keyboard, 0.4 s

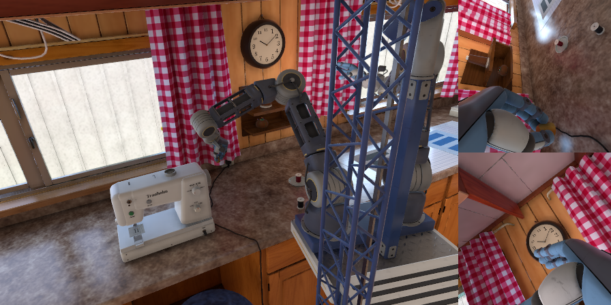R 432 249 1254, -99 -9 -8, -4 -41 91, 81, tips 13 -10 103, 18 89 104, 3 90 105, -11 90 102. L -84 508 1044, -24 95 18, -60 0 -80, 8, tips 13 -27 105, 20 -47 105, 5 -49 105, -8 -35 48. Camera 833, -3 42 90, 100 8 0

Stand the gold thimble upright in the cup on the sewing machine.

L> a89 r26 s16 q11 x8 thumb -1 -1 0 ring 0 -1 0
